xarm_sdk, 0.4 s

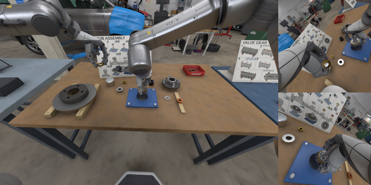R 547 0 79, 1 -1 -100, 97 -25 1, 66, tips 12 10 134, 25 92 136, 7 92 135, -11 43 71. L 577 214 210, 0 0 -100, -82 57 0, 29, tips 14 -25 134, 26 -71 136, 7 -71 136, -11 -47 60. Base. Camera 138 4 414, 74 2 -67, 3 -100 0
right.set_servo_cartesian([546.9, 0.4, 79.0, 179.6, 0.2, 75.2])
right.set_gripper_position(538)
right.move_thumb(11.9, 9.9, 133.9)
right.move_index(25.4, 91.8, 135.7)
right.move_middle(6.6, 91.7, 135.1)
right.move_ring(-10.7, 43.3, 71.2)
left.set_servo_cartesian([577.3, 214.2, 209.7, 179.9, 0.0, -124.9])
left.set_gripper_position(241)
left.move_thumb(14.4, -25.3, 134.1)
left.move_index(26.1, -71.2, 135.5)
left.move_middle(6.7, -70.5, 135.5)
left.move_ring(-10.6, -46.7, 60.2)
base.move(0.0, 0.0, 0.0)

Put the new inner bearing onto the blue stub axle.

right.set_servo_cartesian([546.9, -0.6, 95.6, 180.2, -0.1, 75.2])
right.set_gripper_position(440)
right.move_thumb(12.9, 18.0, 133.9)
right.move_index(25.4, 84.8, 135.7)
right.move_middle(6.6, 86.6, 135.1)
right.move_ring(-10.7, 43.2, 70.9)
left.set_servo_cartesian([577.4, 214.1, 209.7, 179.9, 0.1, -124.9])
left.set_gripper_position(120)
left.move_thumb(11.4, -37.3, 131.1)
left.move_index(24.5, -63.4, 133.6)
left.move_middle(6.6, -67.3, 134.5)
left.move_ring(-10.6, -46.8, 60.2)
